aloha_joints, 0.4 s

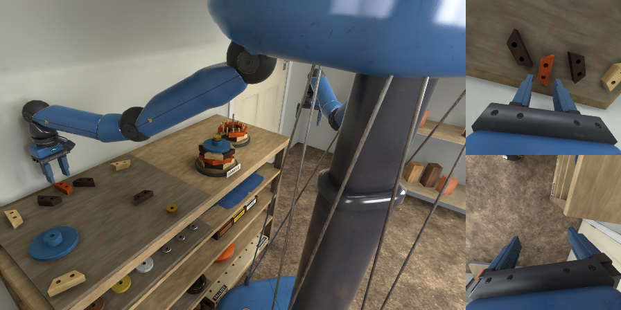R joints 5 37 75 0 -112 23, 636 -260 100, 0 0 -100, 46 89 0, 94. L joints 67 50 45 0 -96 -17, 319 789 69, 0 0 -100, -77 64 0, 41. Torso joints 638. Base. Camera -540 391 613, 85 -20 -49, -20 -98 5
[1.177, 0.877, 0.791, 0.000, -1.672, -0.305, 0.44, 0.080, 0.653, 1.308, -0.001, -1.958, 0.400, 1.00, 0.638, 0.000, 0.000, 0.000]

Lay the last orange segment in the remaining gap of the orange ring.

[1.178, 0.877, 0.770, 0.001, -1.649, -0.305, 0.44, 0.080, 0.653, 1.308, -0.001, -1.959, 0.400, 1.00, 0.638, 0.000, 0.000, 0.000]
